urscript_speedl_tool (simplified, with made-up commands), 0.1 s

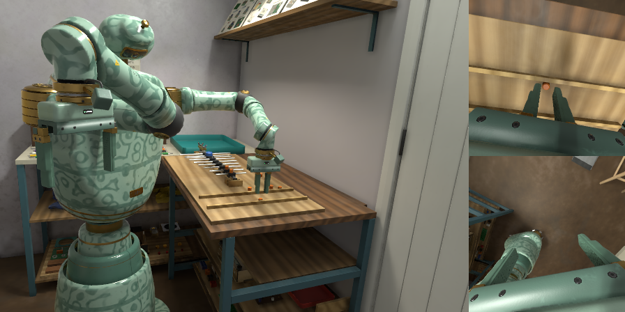R -259 169 540, 0 100 0, -46 0 -89, 110. L 121 375 1095, 1 100 -1, -95 0 -30, 23. Base. Camera 440, 1 23 97, 100 -6 0

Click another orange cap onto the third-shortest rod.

right: speedl(in_tool([0.000, 0.000, 0.000, 0.00, 0.00, 0.00]), a=5)
right: rq_move(0)
left: speedl(in_tool([-0.029, 0.005, 0.023, 0.00, 0.00, 0.00]), a=5)
left: rq_move(202)
set_base([0.000, 0.000, 0.00])
